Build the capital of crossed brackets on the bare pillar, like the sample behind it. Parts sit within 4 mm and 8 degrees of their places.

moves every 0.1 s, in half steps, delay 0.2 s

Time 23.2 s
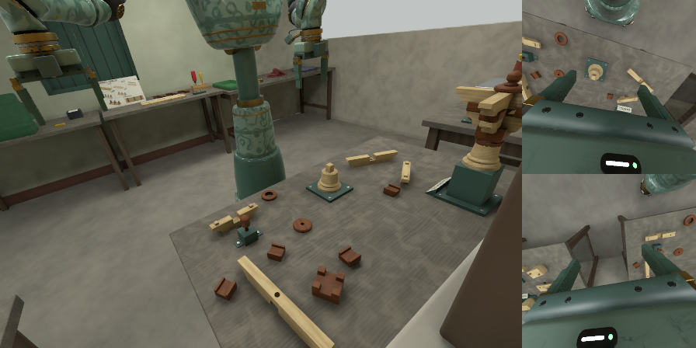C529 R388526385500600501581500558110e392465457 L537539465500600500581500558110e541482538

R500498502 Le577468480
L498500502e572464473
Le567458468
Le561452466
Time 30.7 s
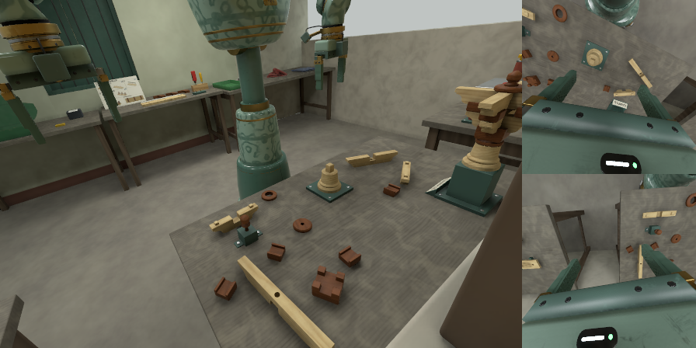C529 R412526354500600501574500568110e397421403 L550539452500600500574500568110e586449505

Re494504503 Le506506499
Re491506505 Le508508499
Re491510505 Le510510499
Re489510507 Le510510499
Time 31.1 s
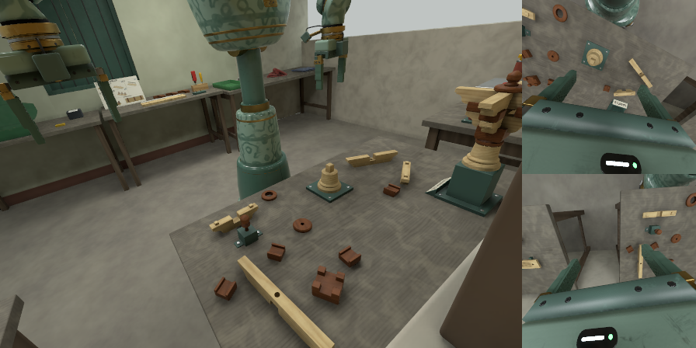C529 R412526354500600501574500568110e396422404 L550539452500600500574500567110e586449505

Re489512507 Le510512499
R500498500e489512509 L500498500e512512500
Re489514509 Le512512498
Re487516510 Le512514498
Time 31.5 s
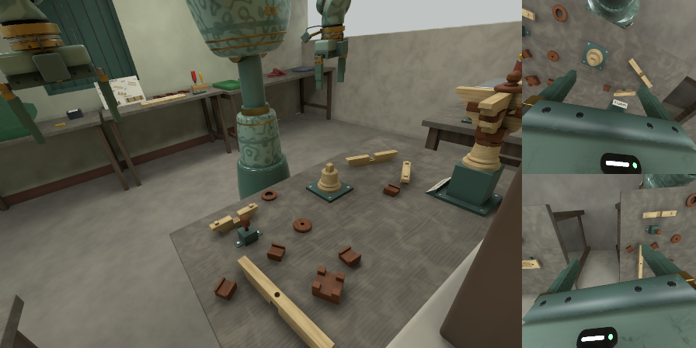C529 R412526354500600501574500568110e394424405 L550539452500600500574500567110e589452505

Re487518510 Le512514498
Re487520510 Le512514498
Re488522513 L500498500e512516498
Re486524512 Le512516498
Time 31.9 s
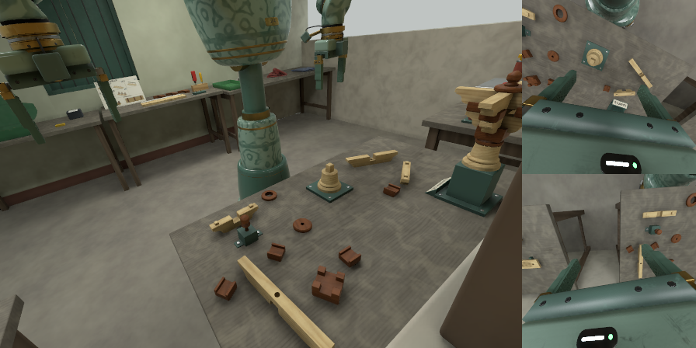C529 R412526354500600500574500568110e391428407 L550539452500600500574500567110e591455505

Re488524513 Le512516498
Re488526513 Le510516497
Re490526513 Le510514497
Re491526511 Le510514497
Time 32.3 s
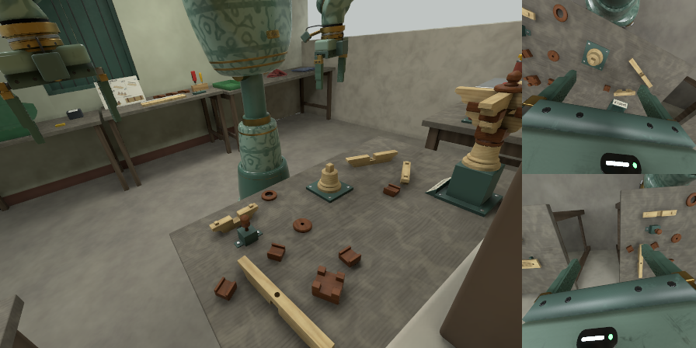C529 R412526354500600500574500568110e388432410 L550539452500600500574500567110e594458504

Re491530511 Le508516497
R500498500e491530511 L500500500e508514497
Re492528511 Le508512497
Re493528509 Le508514497
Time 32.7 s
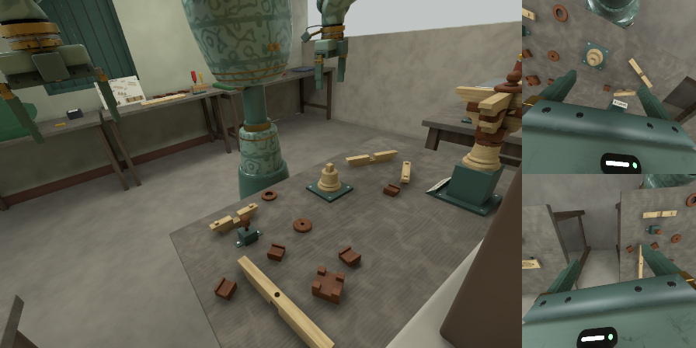C529 R412526354500600501574500568110e386439412 L550539452500600500574500568110e596462504

R500500500e493532509 Le508514497
Re493534509 Le508514497
R500500500e495534509 Le506514497
Re495532509 Le506514497
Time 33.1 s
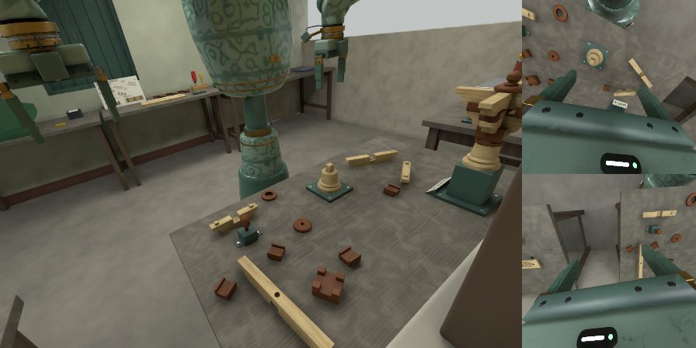C529 R412526354500600501574500568110e384445415 L550539452500600500574500567110e598465504

Re497530508 Le506512499
Re497528506 Le504510499
Re497524506 L500500500e504508499
Re499520504 L500502500e502508498
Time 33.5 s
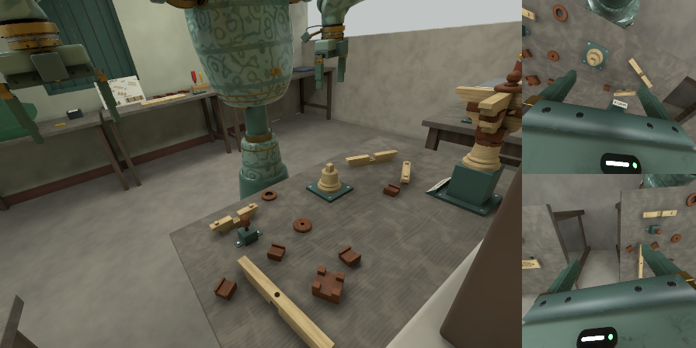C529 R412526354500600501574499568110e383452417 L550539452500600500574500567110e600468503

R500502500e500518502 Le502508498
Re500516502 Le502506498
hold
Re500510502 Le502506500
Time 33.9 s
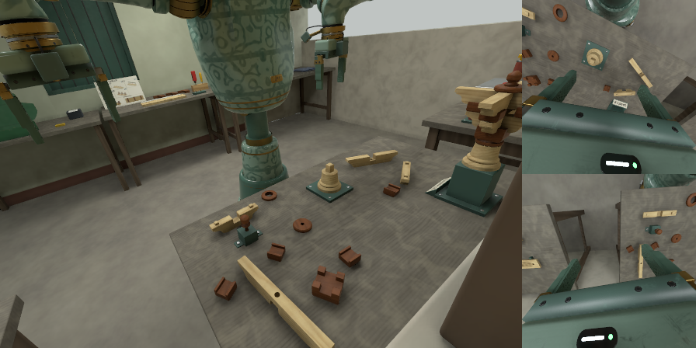C529 R412526354500600501574499568110e382457418 L550539452500600500574500567110e601469503

hold
R500502502 L500502502
hold
hold
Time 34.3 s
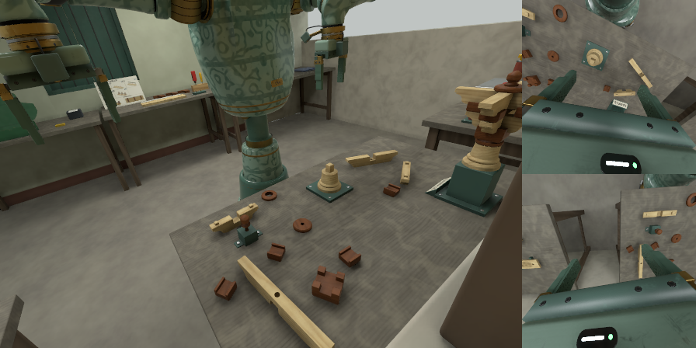C529 R412526354500600501574499568110e382459418 L550539452499600500574500567110e601470503

hold
R500502500 L500502500
R500508500e502502498 L500510500e500498498
R500520500e504506499 L500520500e499500494
R500532502e506514499 L500532500e501510494
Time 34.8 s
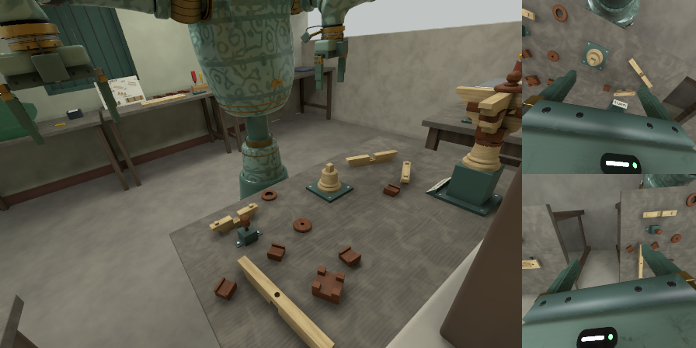C529 R412526354500600501574499568110e382459418 L550539452500600500574500567110e601470503

R500542502e506522499 L500540500e501520492
R500550500e508526497 L500550502e501530492
R500556500e509528493 L500556502e501536492
R500548502e507528495 L500548500e501532492
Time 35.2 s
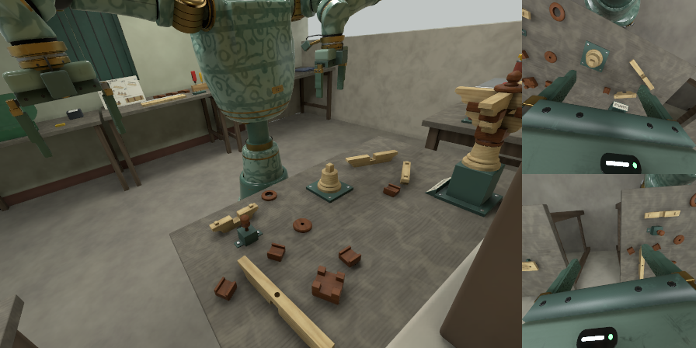C529 R412533354500600501574499568110e383462418 L550546452500600500574500567110e601473501

R500538500e506526497 L500540500e501528494
R500536502500500502500e506526497 L500536502e503528494
R500538502e506528497 L500538500e503530494
R500538500e506526497 L500538500e503530492
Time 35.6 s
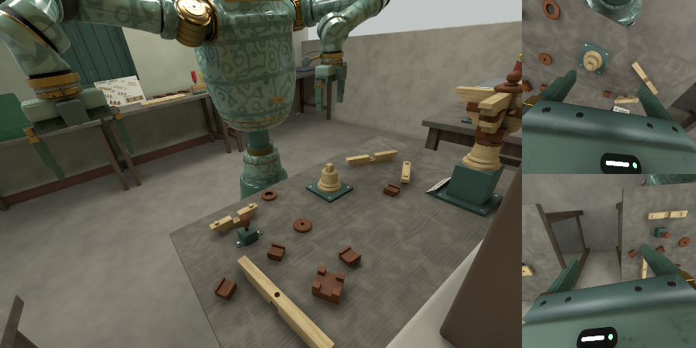C529 R412544354500600501574499568110e385468417 L550557452500600500574500567110e601480499

R500536500e506526497 L500536500e503530492
R500534502e506526499 L500534502e503528494
R500536502e508526499 L500536502e503528492
R500542502e508528497 L500542500e503532490
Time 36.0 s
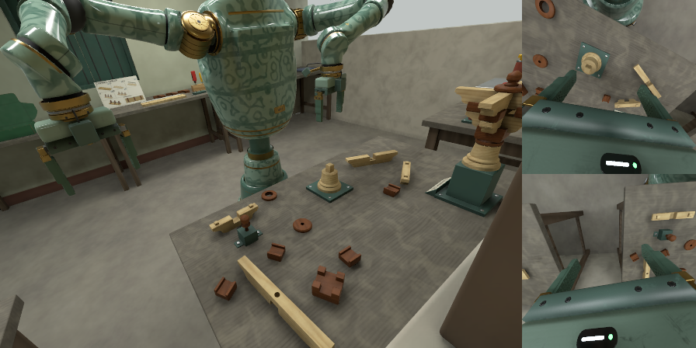C529 R412552354499600501573500568110e386473416 L551565452500600500574500568110e602486498

R500540500e508528497 L500542500e503532490
R500538500e508526497 L500540500e503530490
R500538502e508526497 L500536502e503528490
R500538502e510526497 L500536502e503528490
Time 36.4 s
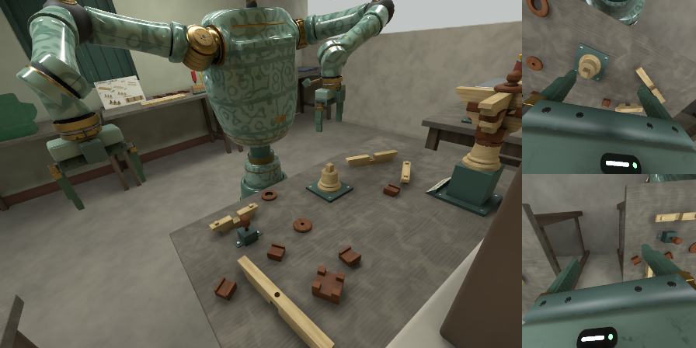C529 R412561354499600501574500568110e388479416 L550574452500600500574500567110e602493496

R500536502e510524497 L500536500e503524490
R500530500500500498500e510520499 L500530500e501518490
R498518502e510514501 L500518502e501508492
Re508504501 Le499498496
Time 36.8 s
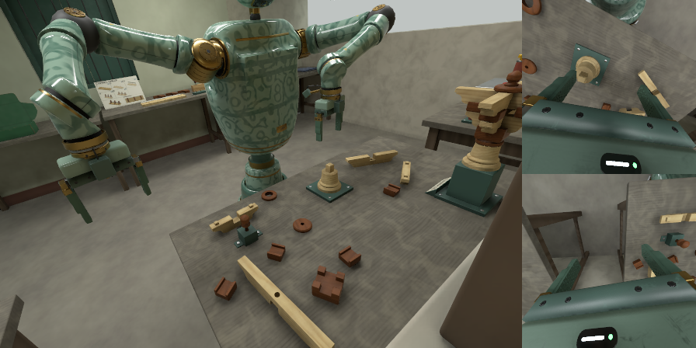C529 R412570354499600501573500568110e390485415 L551583452500600500574500568110e603499494

R500500502
hold
hold
hold
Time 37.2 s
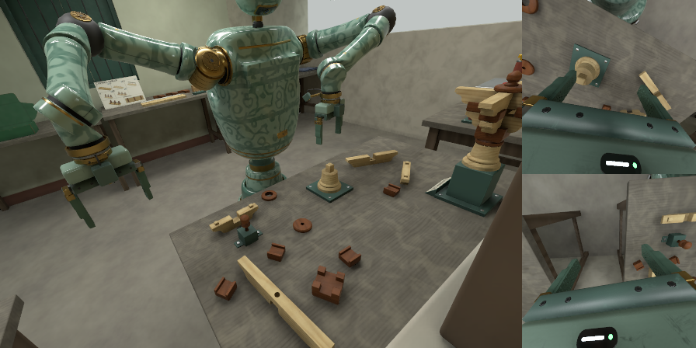C529 R412572354500600501573500568110e392486416 L551585452500600500574500567110e603499493

R519500507500494500500 L512498500500506500500
R540502515498486498500 L527496497500514500500
R567512527496474497500 L545502494500524500500
R588522534497466496494 L560510492500530500485
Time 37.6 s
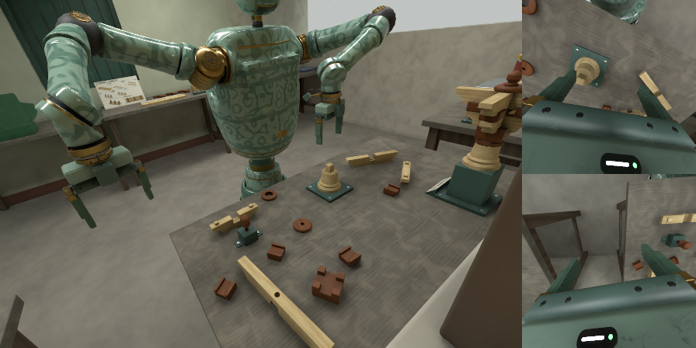C529 R413572354500600501572500569110e392486416 L551585452500600500575500566110e603500493

R595530541497464496500 L566516491500534500500
R591534544497464494492 L568518489500536500475
R588536550497462494500 L568520489498536500500
R586536554499464494493 L568522491498536500485
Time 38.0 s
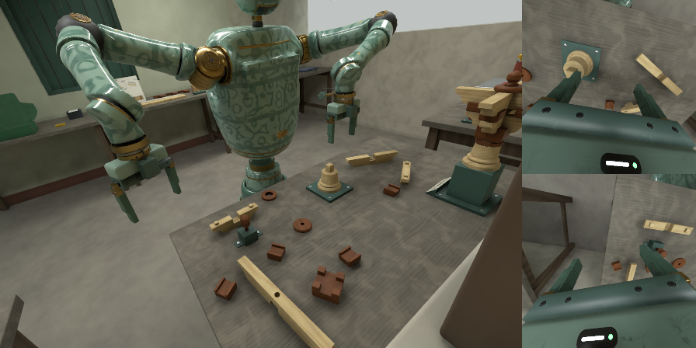C529 R431576361502600498555500584104e392487414 L563586450499600501587500549095e609504500

R583538555499464494500 L568524491500536500500
R581538557499462494493 L568524491500536500485
R576538563499462494500 L566524489500536498500
R574540566499464494493 L566526491498536498490
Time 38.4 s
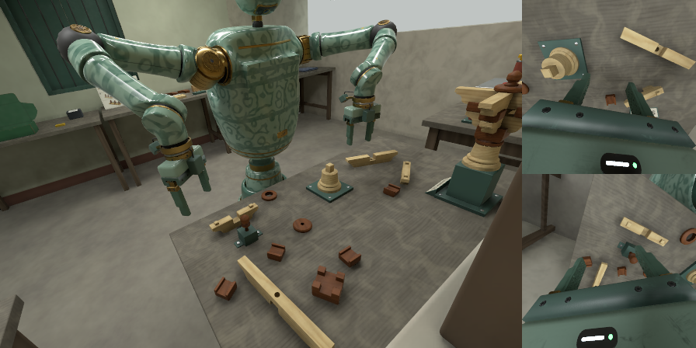C529 R449585373507600498529500596089e393494409 L578591448499600500597501523065e613511507

R572540568499464494500 L568526491498536500500
R569540572501464492500 L568528491498534500500
R565542575501464492500 L568528491500536498500
R560542579501462494500 L568530489500536498500
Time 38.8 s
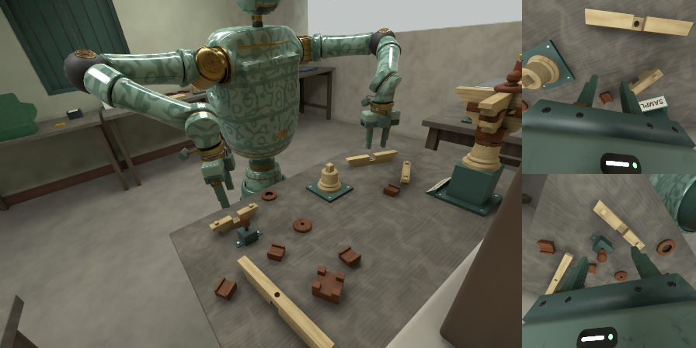C529 R466594387511599500501500600075e396508401 L593597446499600500600501496040e615518512

R558542582501462494500 L566532489500536500500
R556544584501464494500e538598489 L564532490498534500500
R551546585503466494500 L558532491498532500500
R549544587503466494500 L547528492498526498500
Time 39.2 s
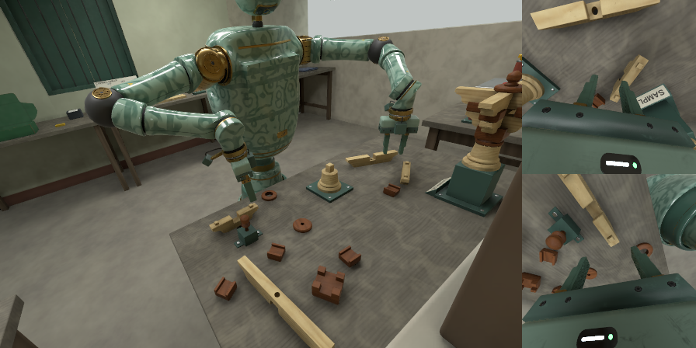C529 R479604405515599504473500596075e402528397 L608603444499600501595501469040e615524512

R540542580503470496500 L533524494500518498500
R530538566501474496500 L519520496500510500500
R518530545501482496500 L508512499498504500500
R510520528500490498500 L502502500498502498500
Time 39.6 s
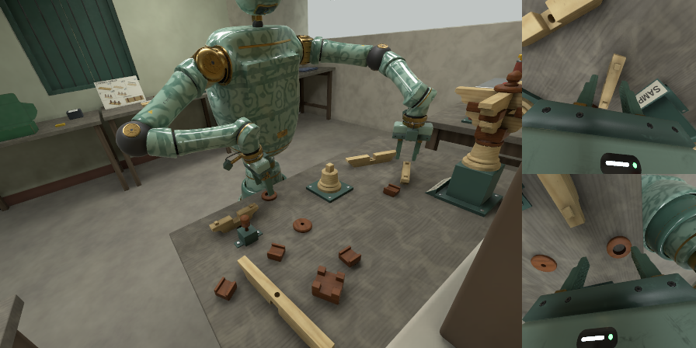C529 R489614423516598510450499586075e412549398 L619610443499600501588501452040e613530511

R504510513
hold
hold
L498500502
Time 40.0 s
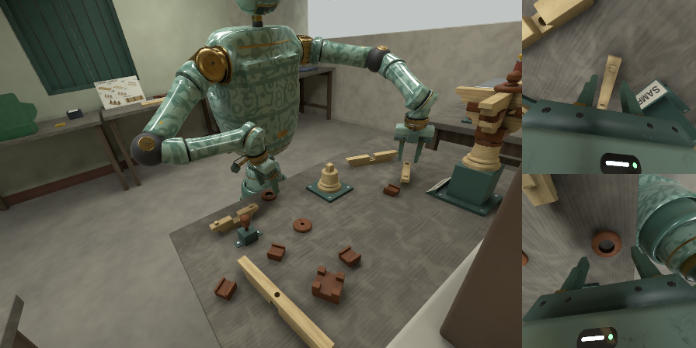C529 R492619430517598512442500581075e415556400 L620611443500600500586500450040e613531510

hold
R500502500
R500506498
R501512496500500502500
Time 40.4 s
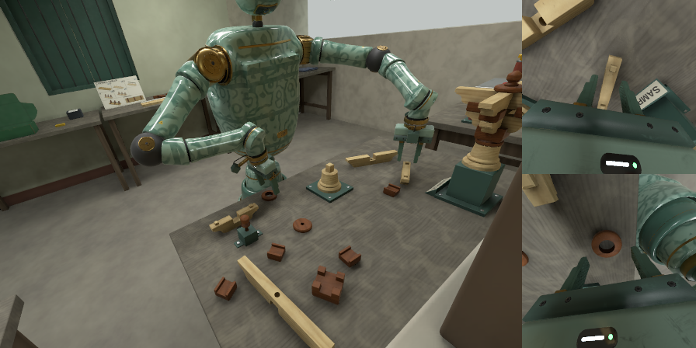C529 R492619430517598512442500581075e415556400 L620611443500600500586500450040e613531511

R501514496
R500516498
R500522500
R500528502
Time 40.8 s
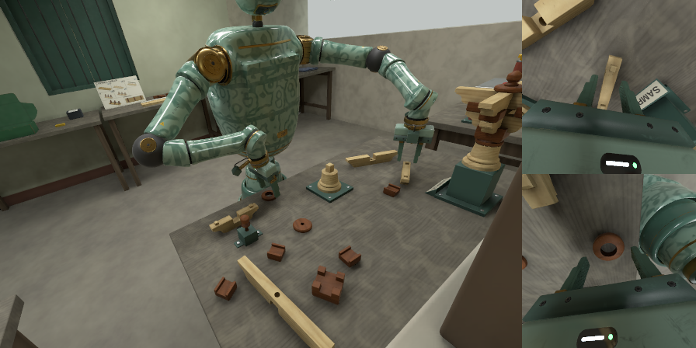C529 R492622429516598512442500581075e416557400 L620611443500600500586500450040e613531511

R500522502
R500512500
hold
hold
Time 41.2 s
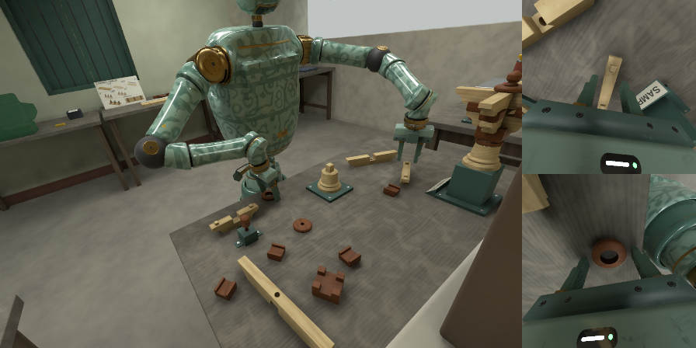C529 R492627429516598512442500581075e416559402 L620611443500600500586500450040e613531511

hold
R498500500500500500460
R498500500500500500460
R500500502500500500460
R500500502500500500490
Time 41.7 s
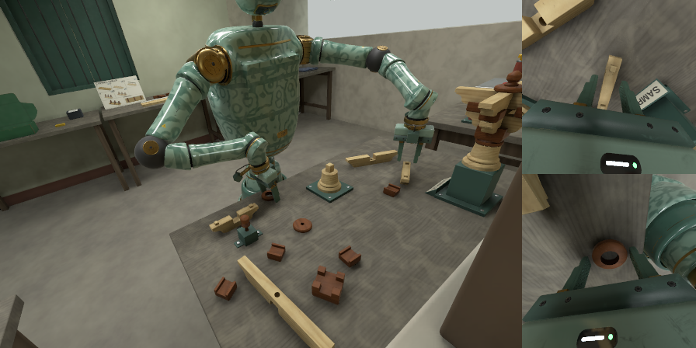C529 R492627429516598511442500581057e416559402 L620611443500600500586500450040e613531511

R504492501500502500490
R510476501500504500490
R528460502500508500500
R552446501500516500500
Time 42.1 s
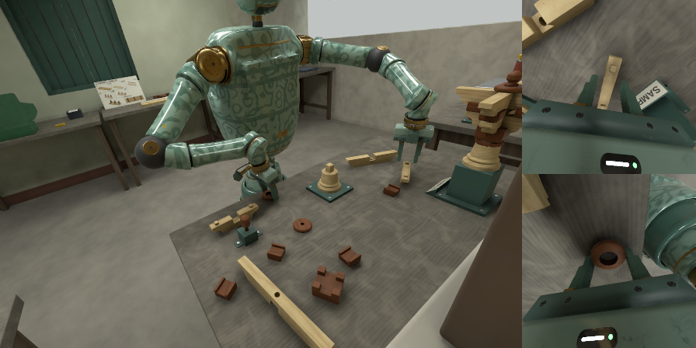C529 R493626429516598511443500582056e416559402 L620611443500600500586500450040e613531511

R570438501500520500500
R578440502500522500500
R583444501500524500500
R583446501500526500500
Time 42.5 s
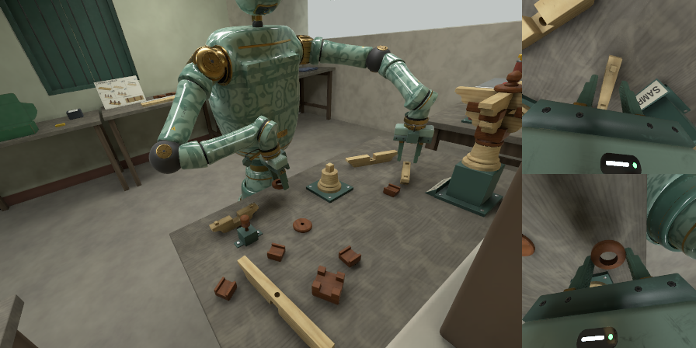C529 R505614430517598509453500588056e426563399 L620611443500600500586500450040e613531511

R584448503500526500500
R586450503500526500500
R589454502500526500500
R589460502500526498500
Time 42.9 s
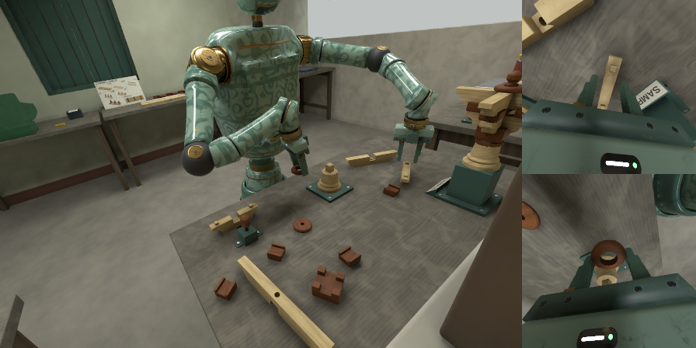C529 R524602430519598506471500596056e448565395 L620611443500600500586500450040e613531511

R582474503500524498500
R572490501500522498500e570498517
R552504501500516498500e546508522
R526516501500508498500
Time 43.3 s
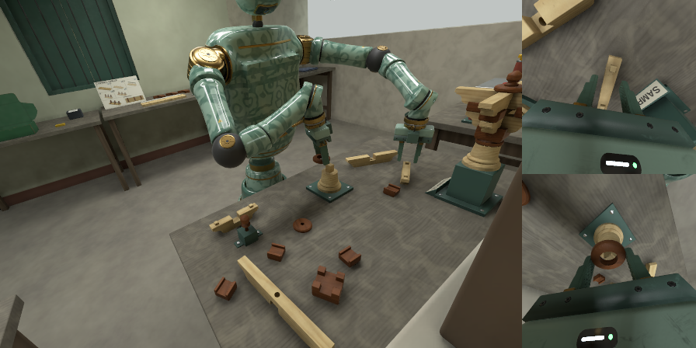C529 R543595431519598502490500599056e470561394 L620611443500600500586500450040e613531511

R508516501
R500508500500502500500
R500502500
hold
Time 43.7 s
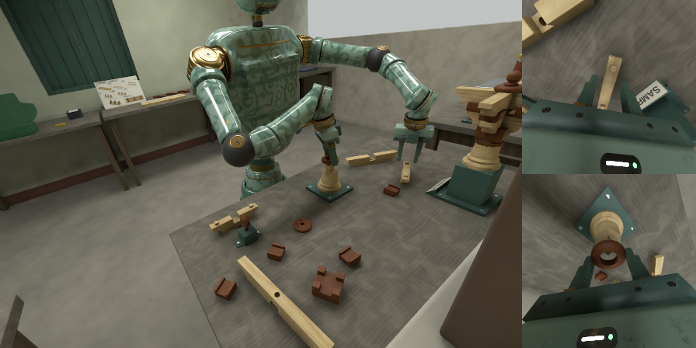C529 R548598431520598501495500600056e476563398 L620611443500600500586500450040e613531511

hold
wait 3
R498504500
R500510500
R500512500
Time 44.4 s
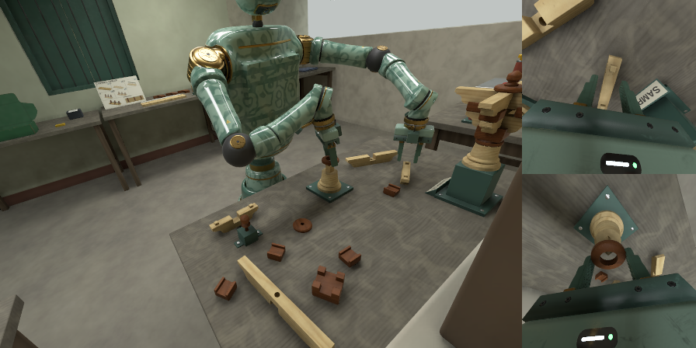C529 R548598431520598501496500600056e476563398 L620611443500600500586500450040e613531511

R500508500
R500510500
R500514502
R498522502
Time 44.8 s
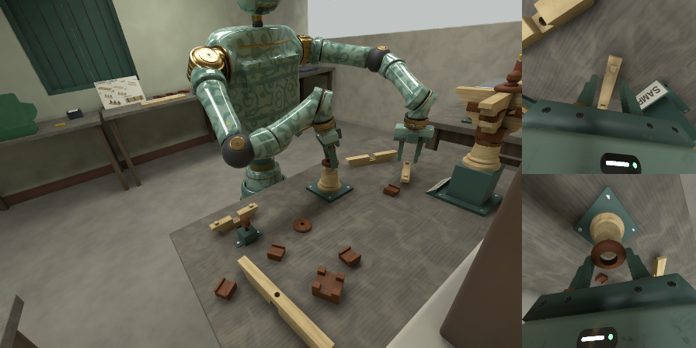C529 R548600431520598501496500600056e475564399 L620611443500600500586500450040e613531511

R500524500
R500522500
R500516500
R500510500
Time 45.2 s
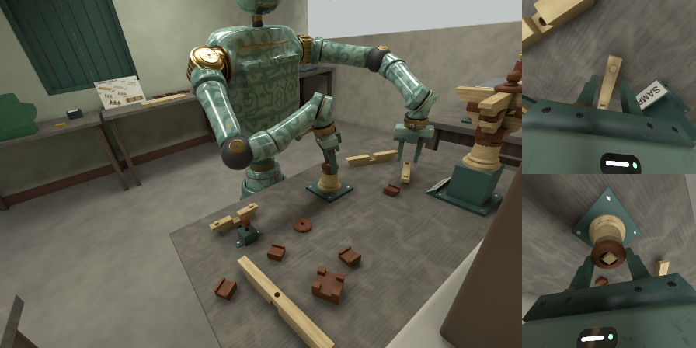C529 R548605431520598501496500600056e474567400 L620611443500600500586500450040e613531511

R500504502
hold
hold
R500502500500500500510
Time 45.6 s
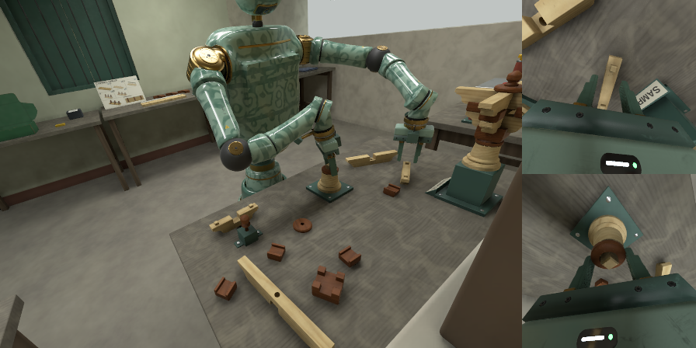C529 R548607431520598501496500600056e473568401 L620611443500600500586500450040e613531511

hold
hold
hold
R498488500 L500498500
